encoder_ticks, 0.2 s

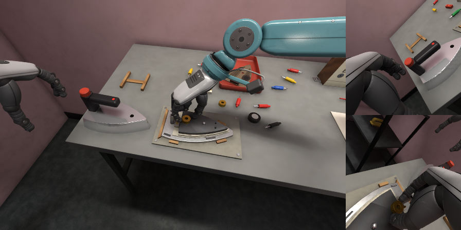R joints 118 39 -106 104 122 -50 -44, 488 -76 853, -1 -1 -100, -11 99 -1, 16, tips 15 25 125, 16 69 126, 6 44 74. L joints 98 70 -62 134 76 -81 46, 479 244 938, 0 0 -100, -96 29 0, 84, tips 15 3 124, 24 -96 125, 7 -97 125. Torso joints 156. Base. Camera 214 -8 1202, 63 -7 -77, -10 -99 0
3392,2490,837,3234,3438,1476,1548,16,15,25,125,16,69,126,6,44,74,3161,2850,1345,3570,2908,1131,2567,84,15,3,124,24,-96,125,7,-97,125,156,0,0,2048

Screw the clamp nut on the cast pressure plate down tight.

3326,2405,913,3083,3530,1253,1223,16,15,25,125,16,68,126,6,43,73,3160,2850,1344,3570,2908,1132,2567,84,15,3,124,24,-96,125,7,-97,125,157,0,0,2048
